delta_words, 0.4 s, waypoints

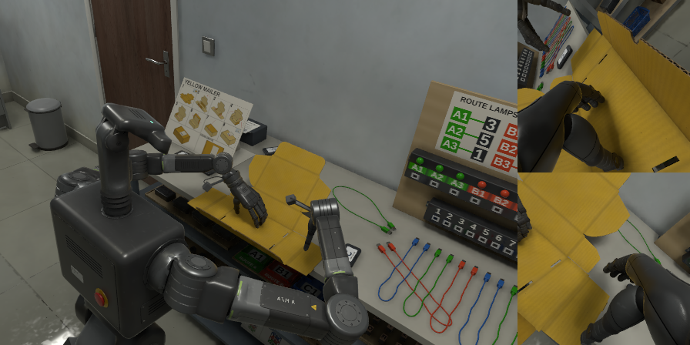R 227 855 973, -12 99 8, 42 -2 91, 96, tips 15 -9 124, 21 103 125, 4 103 125, -13 103 122, -28 102 103. L 22 939 1146, 13 98 12, -76 2 65, 88, tips 12 5 124, 21 -97 125, 4 -98 125, -12 -99 122, -28 -99 105. Base. Camera 1805, 4 54 84, 100 -7 0

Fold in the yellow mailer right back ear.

R right 10 down 22 away 18 tipnear 2 cw 4 tipleft 2 close 20t500517503i500491502m500495501r500493500l500495502 L left 2 down 9 away 1 tipnear 1 close 1t503498501i501500500m500500500r500500500l500500500 B500500500
